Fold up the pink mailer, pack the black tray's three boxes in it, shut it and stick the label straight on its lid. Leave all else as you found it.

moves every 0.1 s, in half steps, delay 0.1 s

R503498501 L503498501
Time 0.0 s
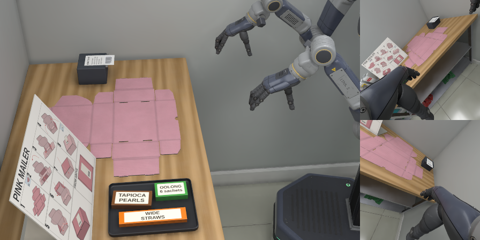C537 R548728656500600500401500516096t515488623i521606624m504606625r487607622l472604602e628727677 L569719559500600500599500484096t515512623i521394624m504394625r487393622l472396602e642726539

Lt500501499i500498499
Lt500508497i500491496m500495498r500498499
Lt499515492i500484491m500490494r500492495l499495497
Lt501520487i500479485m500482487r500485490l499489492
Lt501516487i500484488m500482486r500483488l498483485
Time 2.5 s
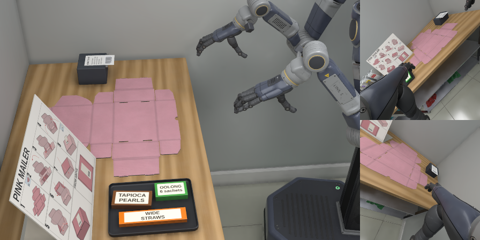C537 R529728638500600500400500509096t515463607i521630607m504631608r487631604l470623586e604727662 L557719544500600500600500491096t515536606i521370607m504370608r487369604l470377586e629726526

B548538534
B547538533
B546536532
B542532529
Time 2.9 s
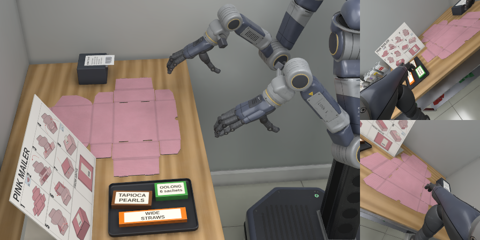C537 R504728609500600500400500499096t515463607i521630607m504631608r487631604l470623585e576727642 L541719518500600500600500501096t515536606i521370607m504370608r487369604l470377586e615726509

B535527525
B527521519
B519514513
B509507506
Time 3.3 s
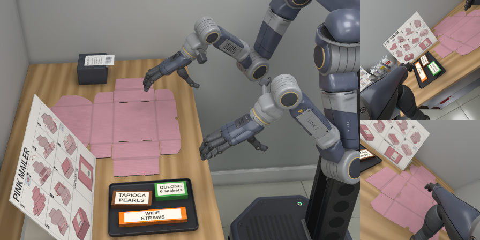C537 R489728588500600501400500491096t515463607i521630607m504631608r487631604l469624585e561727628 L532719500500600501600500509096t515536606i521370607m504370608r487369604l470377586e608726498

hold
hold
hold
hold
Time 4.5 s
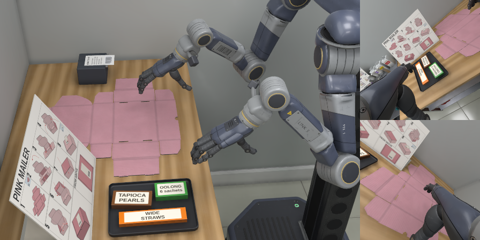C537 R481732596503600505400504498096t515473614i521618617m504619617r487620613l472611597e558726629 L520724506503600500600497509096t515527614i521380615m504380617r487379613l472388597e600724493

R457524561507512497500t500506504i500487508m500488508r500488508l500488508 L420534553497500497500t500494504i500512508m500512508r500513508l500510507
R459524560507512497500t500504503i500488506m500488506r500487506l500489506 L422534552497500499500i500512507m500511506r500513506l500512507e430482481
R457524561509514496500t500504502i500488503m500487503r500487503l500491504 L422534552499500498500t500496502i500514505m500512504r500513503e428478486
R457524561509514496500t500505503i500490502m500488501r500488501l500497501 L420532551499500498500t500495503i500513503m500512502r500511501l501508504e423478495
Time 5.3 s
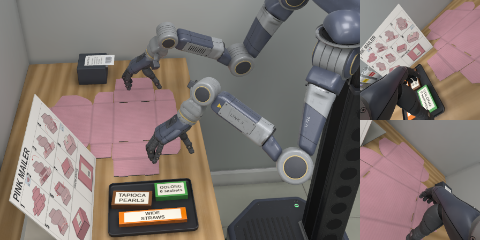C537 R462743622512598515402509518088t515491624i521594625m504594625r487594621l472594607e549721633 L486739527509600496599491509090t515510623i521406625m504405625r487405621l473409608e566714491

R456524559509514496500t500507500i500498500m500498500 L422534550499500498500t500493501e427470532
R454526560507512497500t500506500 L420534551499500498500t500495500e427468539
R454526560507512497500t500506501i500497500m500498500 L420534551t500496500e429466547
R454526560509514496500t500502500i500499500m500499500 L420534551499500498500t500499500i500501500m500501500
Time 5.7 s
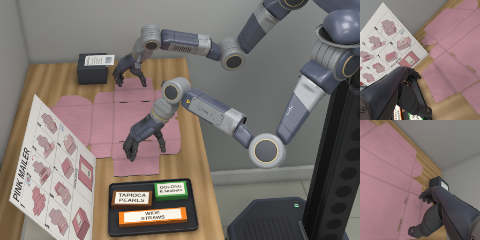C537 R450750637519596520405512530075t515502624i521591625m504592625r488593622l472594607e541715635 L466748540513599495599488509076t515499625i521408626m504408625r487407621l473410609e550707499

R454524560510514498500 L421532548497500499500t500494501i500504500m500503500
R458522554508512499500t500499500i500501500m500501500 L426530546497500499500t500498500i500501500m500501500
R477514532i500501500 L456516528t500494500i500502500m500501500
R496502511503502501500 L489502509t500502499i500497500m500498500
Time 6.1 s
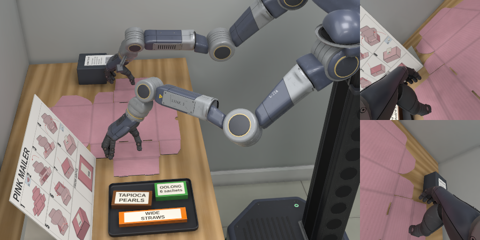C537 R441755648523594523408513538075t515502625i521591626m504592625r487593622l472594607e532707636 L451755549515599493599485509070t515495625i521411626m504410625r487407621l473410609e537699513

Li500498500
Lm500499500
hold
hold
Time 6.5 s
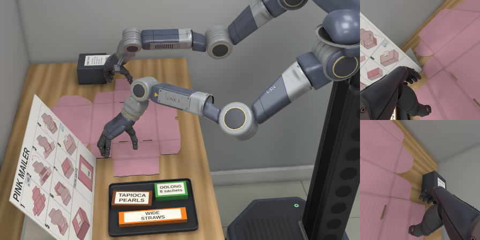C537 R442755648523594524409512539075t515502625i521591626m504592625r487593622l472594607e532707636 L451755549514599494599486509074t515498624i521409626m504408625r487407621l473410609e538699512

R501524497 L501526497502500499500
R502546495 L502546495
R505542496 L503542497
R507524495 L504526500
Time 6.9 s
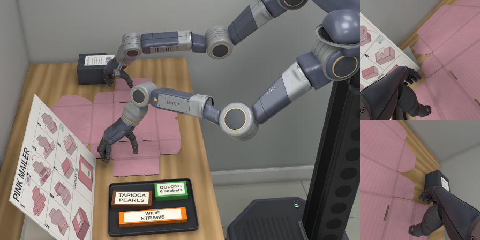C537 R442762648523594524409512539075t515502625i521592626m504592625r487593622l472594607e533707635 L451762548515599494599485509075t515498624i521409626m504408625r487407621l473410609e538701514

R512510493 L510512507
R522506490 L518506512
R533506494 L532506512
R544506500i502497500 L544504507e521520478
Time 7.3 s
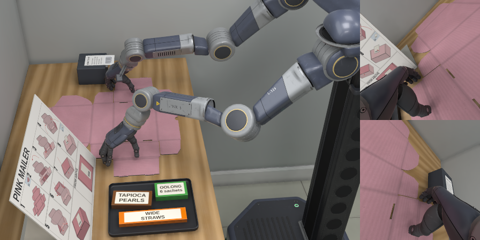C537 R444763646521595525408511539076t515502625i520594625m504592625r487593622l472594607e536711635 L453763550513599495599487509076t515498624i520406625m504408625r487407621l473410609e541703513

R559504505498500496500 L559504505501498497500i502503500e529524472
R569504507i501494501 L568504505i502505500
R575506506 L575504506i501505501
R578506507i500494501 L579504506i500504501
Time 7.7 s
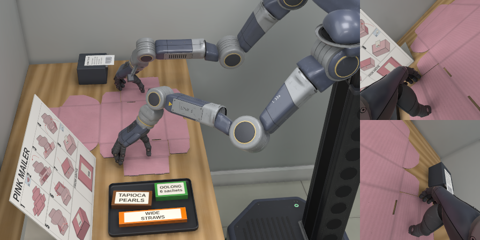C537 R458763647521595524408510538076t515502625i521594625m504592625r487593622l472594607e549721637 L467763552513599495599488510075t515498624i522407625m504408625r487407621l473410609e549710507

R582506507 L582504507i500504501
R584506507i501495501 L584504507e548532485
R582506503 L583506500498500496500e552530484
R581506495500498496500 L583506494i500505500
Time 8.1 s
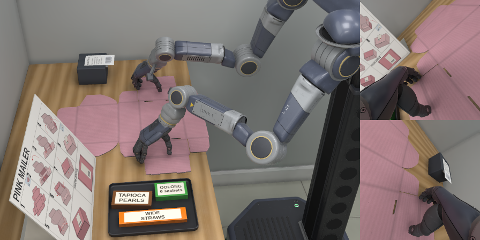C537 R475763648521595524408510538075t515502625i521591626m504592625r487593622l472594607e564728637 L485763553512599495599488510075t515498624i522407625m504408625r487407621l473410609e561718503

R577506490i501497500 L578506489
R571506488 L573504487i499504500
R562506488 L562504488
R551502491 L550502489i499503501
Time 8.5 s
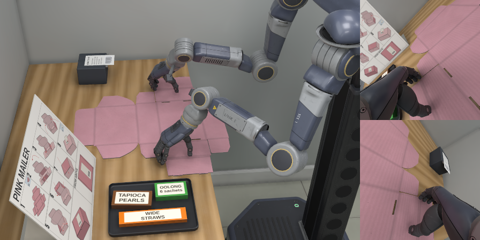C537 R489763646521595525408510537075t515502625i521591625m504592625r487593622l472594607e578732635 L499763550513599495599488510074t515498624i521409625m504408625r487407621l473410609e576725503

R525486498 L526484491e513502494
R504470505498500496500i500499500 L504468489e483490486
R495474504i499501500 L497474493i500499500
Ri499503500e491498491 Li500497499
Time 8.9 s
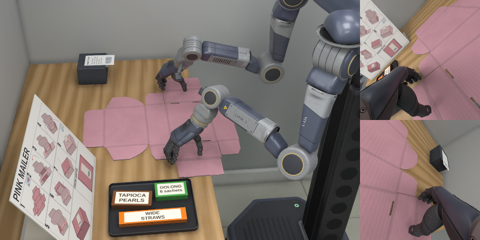C537 R492759646522595524408512537074t515502625i521589626m504592625r487593622l472594607e578732635 L502759549514599495599486510073t515498624i521412626m504408625r487407621l473410609e577725502

hold
R504498500e499500483 L504498498i500498500
Re499500478
hold
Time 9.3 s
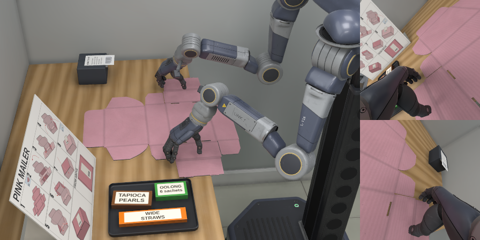C537 R492759646522594524408512537075t515502625i521591626m504592625r487593622l472594607e578732631 L502759549514599495599486510075t515498624i521408625m504408625r487407621l473410609e577725502

R514492498498496505500t500506500i500494500m500492500r500492500l500495502e520502491 L486494504505498498500t500491500i500508500m500507500r500508500l500507500
R543478494493486514500t500511500i500489500m500488500r500488500l500490502 L457480512519498494500t500487500i500511500m500512500r500512500l500512500
R563468490491478519500t500511500i500489500m500488500r500488500l500490501 L437470517532500493500t500487500i500510500m500512500r500512500l500511500
R569468489490474522500t500510500i500489500m500488500r500488500l500489500 L431470517534500492500t500489500i500511500m500512500r500512500l499510500
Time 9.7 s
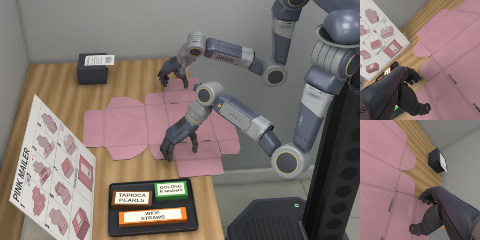C537 R497756645514596522405507530058t515510625i521583626m504583625r488583622l472586610e591732631 L496756551518598505598482509056t515488624i521417626m504417626r487417621l473420609e569721501

R569474487489474525500t500509500i500489500m500490500r500490500l500490500 L429476518534498492500t500490500i500512500m500511500r500511500l500505500
R564478487488476523500t500509500i500494500m500495500r500495500l500495500 L429482518534498494500i500506500m500505500r500505500l500505500
R562482486490476522500t500501500r500497500l500496500 L428486516534500494500t500498500i500504500m500504500r500504500l500502500
R561488484490476522500t501511498i500492499m500495499 L428492514534498492500t500501500i500503500e450466507
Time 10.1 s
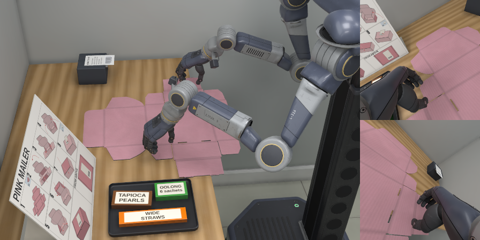C537 R513749641490598514401489509037t515520625i521572626m504572625r488572622l472575609e617727634 L478751556525591533596472502034t515477624i521428626m504429626r487428621l472427609e557715502

R562492481488474523500t500502500i500498500m500499500 L428498514534498492500t500495499i500506499m500503499
R560492482488474523500t501510498i500495499m500497499 L428502514534498494500t500499500i500502500m500501500
R555494482490476522500t500497500i500503500m500501500e593414553 L432506515534498492500t500499500i500499500
R548498485489478520500e573414571 L438512512530498493500m500499500
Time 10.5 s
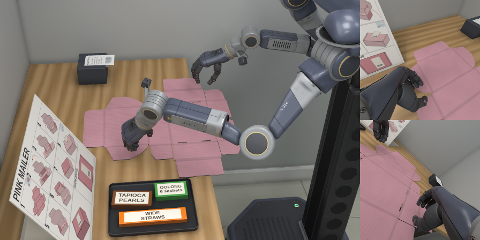C537 R523748637474596504404474493026t516527624i521567625m504569625r488571622l472574609e642710641 L464750560531579553594466496029t515476624i521432625m504431625r487430621l472428609e545707507

R544500487489480520500t499495501e552410584 L445514509526498495500
R546502486490482522500e535402598 L467510506516498497500
R550502484491486524500
R549506483493494525500 L501500497
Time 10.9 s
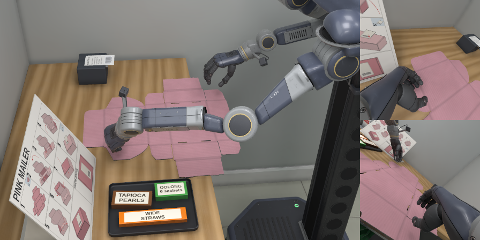C537 R534747633457590491412456481033t515522624i521571625m504570625r488571622l472574609e650688662 L454752563533568565593464491031t515476624i521431626m504430625r487430621l472428609e538700513

R545510482496504526500e519462498
R542514477496510526500e532492438
R544522465494510527500e527506427
R545530463494510531500
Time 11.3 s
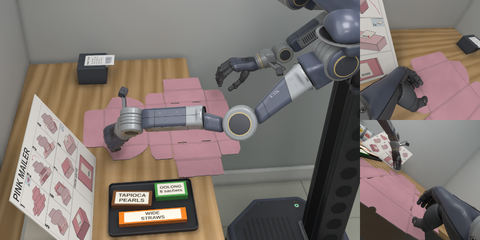C537 R544751628439579491422439487033t515522624i521571625m504570625r488571622l472574609e656683654 L454752563533569565593464491031t515476624i521431626m504430625r487430621l472428609e538701513

R535536465493508534500
R523542468493506534500 L503500501
R515552469496504535500
R509552472497502532500
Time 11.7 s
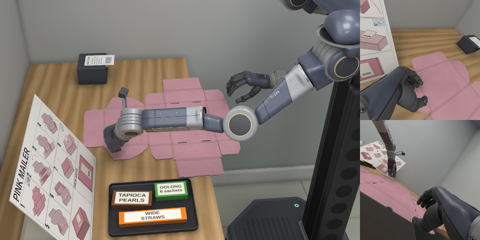C537 R549758621422562492438422494033t515522624i521571625m504570625r488571622l472574609e653694646 L454752563533569565593464492031t515476624i521431626m504430625r487430621l472428609e539701513

R503530483497500519500
hold
hold
R503500501
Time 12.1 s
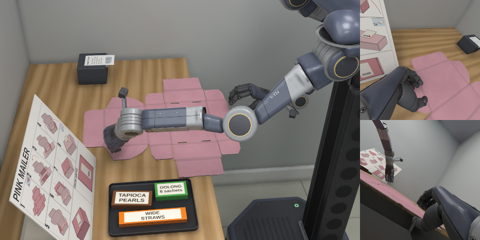C537 R549763618415553491448415495033t515522624i521571625m504570625r488571622l472574609e649700645 L454752563533569565593464492031t515476624i521431626m504430625r487430621l472428609e539701513

hold
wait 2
R503500501 L504498500
hold
hold
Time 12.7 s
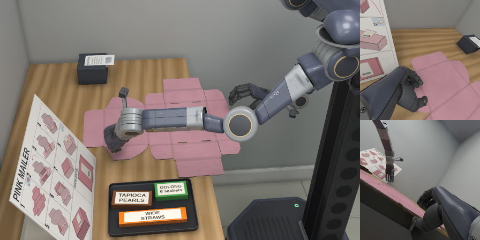C537 R549763618416553491447415495033t515522624i521571625m504570625r488571622l472574609e649700645 L454752563533569565593464492031t515476624i521431626m504430625r487430621l472428609e539701512

hold
R485512491500498504500 L501520497
R467524484501496506500 L502540495
R462522488500498504500 L503540497
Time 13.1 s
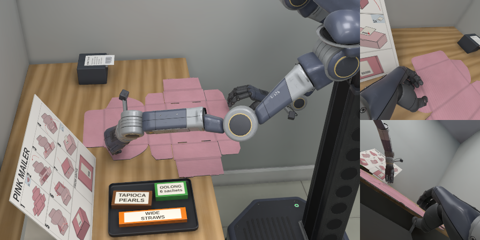C537 R544767616414550490450414494033t515522624i521571625m504570625r488571622l472574609e646704644 L455758562533569565593464491031t515476624i521431626m504430625r487430621l472428609e539701514

R469512494 L501526497
R484504498 L504514500
Ll498496500
Lr499498501
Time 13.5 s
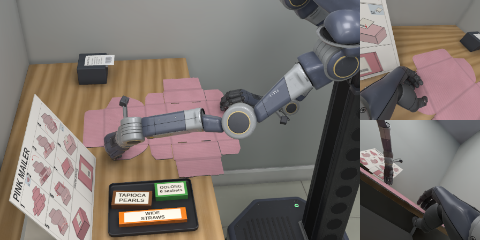C537 R541768616414550490450413494033t515522624i521571625m504570625r488571622l472574609e643708644 L454759562532569565593465492031t515476624i521431626m504430625r488431621l474431609e538701515

Rt500505500i500496500m500497500r500496500l500496500 Lr499497501l497495501
Rt500506500m500496500r500495500l500495500
Ri500495500m500496500r500495500l500495500 L506510499l496494501
Rt500505500i500495500m500496500r500495500l500495500 Lr499496501
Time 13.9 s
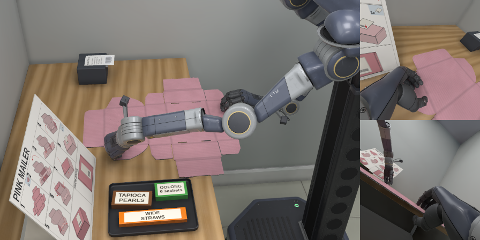C537 R541768616414550490450414494023t515528624i521566625m504566625r488566622l472568609e643708644 L454759562532570564593465492031t515476624i521431626m504430625r488431621l474430609e538701515

R500500500t500504500i500495500m500496500r500495500l500494500 Ll495493500
Rt500504500i500495500m500496500r500495500l501494500
Rt500504500i500495500m500496500r500495500l501494500 Lr499495501l495492500
Rt500504500i500495500m500496500r500495500l500494500 Ll495492501
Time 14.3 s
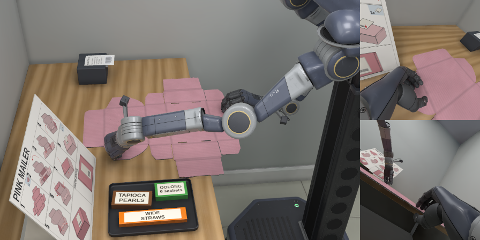C537 R541768616414550490450413494012t515533624i521560626m504561625r488559622l473561610e643708644 L454759562532570564593465492031t515476624i521431626m504430625r488431621l474430609e538701515

Rt500504500i500499500m500496500r500495500l500494500 Ll495492501
Rt500505500i500501500m500496500r500495500l500494500 Ll494491501
Rt500505500m500496500r500495500l500495500 Lr499495501
Rt500505500m500500501r500499500 Ll494491500
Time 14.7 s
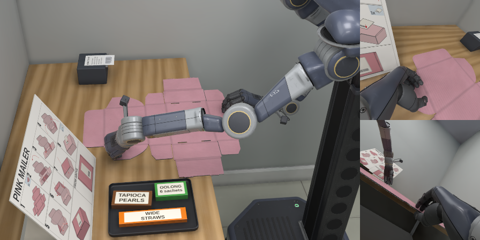C537 R541768616414550490450413494007t515537625i521560626m504558626r487555622l472553610e643708644 L454759562532570564593465492031t515476624i521431626m504430625r488430621l474429609e538701515

Rt500507497i500495498m500498499r500498499l500501500 Ll494490500
Rt502520491i499488496m500495497r501495498 Ll493490500
Rt504530484i499483493m500490495r501494497 Lr499495501
Rt504530484i499484493m501489494r501493497 Ll493490500
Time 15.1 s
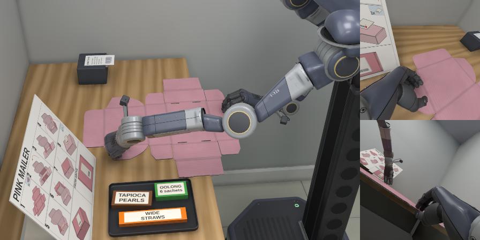C537 R541767616414549490451413494001t515542623i520556624m504558625r487556622l472555610e643708644 L454759562532570564593465492031t515476624i521431626m504430625r487430621l474429609e538701515

R500498500t504528485 Ll493489500
R497470499
R493436499
R484412498499500494500t503527486m500491496
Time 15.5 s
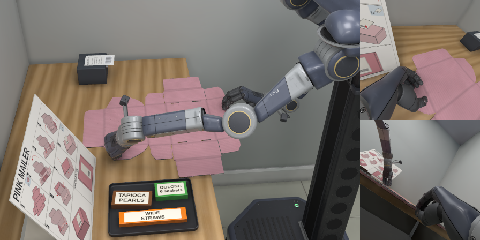C537 R540758616414550490450414494000t516543622i520555624m505556624r487555622l472555610e646704644 L454759562532570564593465492031t515476624i521431626m504430625r487430621l474429609e538701515

R472404497501500487500 Ll492489500
R456402495500500480500 Lr499496502
R445404494502500475500 Ll492489499
R434410490502500471500
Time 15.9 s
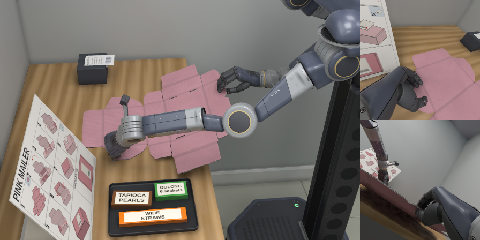C537 R531737615424564491436423492000t515543622i520555624m504555624r487555622l472555610e654694643 L454758562531570564594465492031t515476624i521431626m504430625r487427623l472425609e538700515

R429420488501500469500i500486494r501493497 Ll493492499
R426434487502500471500 Lr500499500
R424446486501500473500 Lr500500499
R424454486501500473500l501498499 Lr500501500
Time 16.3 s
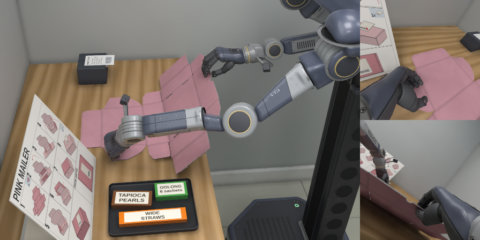C537 R517723613440580493421440490000t515543622i520555624m504555624r487555622l472556610e647705625 L454758562531570564594466492031t515476624i521431626m504430625r487427622l473424608e538701515

R430464489502500475500e375604439 Lr500501500
R433474492502500479500t504525487r501492496e361598498 Lr500501500l493495501
R434480494500500480500e345590540 Lr500501500l493495501
R434484494500502480500 Ll493496501
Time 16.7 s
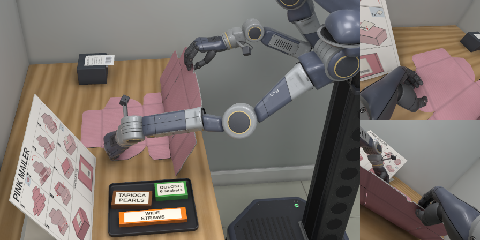C537 R503716611454589494412454489000t515543622i520555624m504555624r487555622l472557610e616726622 L454759561531570564594466492031t515476624i521431626m504430625r487429622l474425609e538700515

R434490494502502479500 Lr500501499l493497501
R434494494504502479500l500496499 Ll492497501
R430496494503502477500e337494572 Ll493497501
R411504491503502472500e337472546 Ll493497501
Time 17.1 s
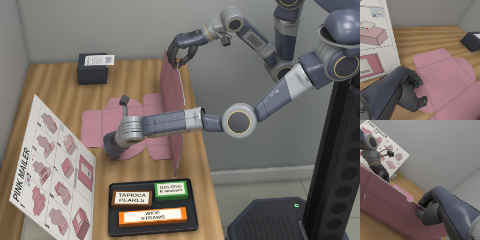C537 R490714610470595496405470487000t515543622i520555624m504555624r487555622l472557610e579732639 L453759561531570564594466492031t515476624i521431626m504430625r487430621l474426609e538700515

R392510489504504465500e337454528 Ll493498501
R390524488503504462500t504524488
R393534490503504462500 Ll494498500
R404546490505504463500
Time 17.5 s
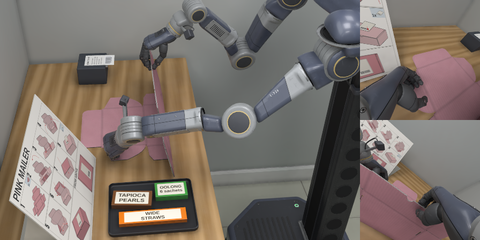C537 R470716607495600499401495487000t515544622i520555624m504556624r487555622l471558610e547719643 L453759561531571564594466492031t515476624i521431626m504430625r487430621l475427610e538700515

R413554490505504463500
R427554493503504466500t504523489r502491496 Ll494497500
R439546496503504472500 Ll494497500
R455538498504502479500 Lr500499501l495497500
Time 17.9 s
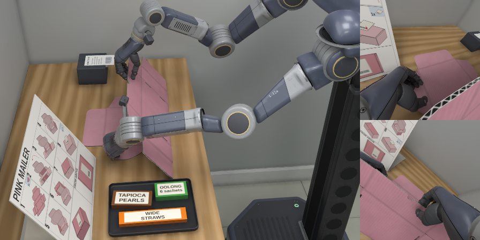C537 R453727605525597502404525487000t515544622i520556624m504556624r487555622l471558610e531705639 L453759561531570564594466492031t515476624i521431626m504430625r488431621l476428609e538701515

R471526498503502488500
R500500500502504504500t503522490l502494498
R530478504502504519500 Ll494497501
R556462508500502529500 Lr499498501l494496501
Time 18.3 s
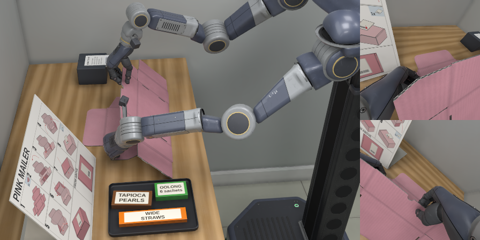C537 R456725606520598501403520487000t515544622i520556624m504555624r487555622l472558610e531705639 L453759561531570564594466492031t515476624i521431626m504430625r488431621l476427609e538701515

R574454509499502533500 Lr499497501
R586458512499502533500
R594466515499502533500e581560519
R601478516497504534500
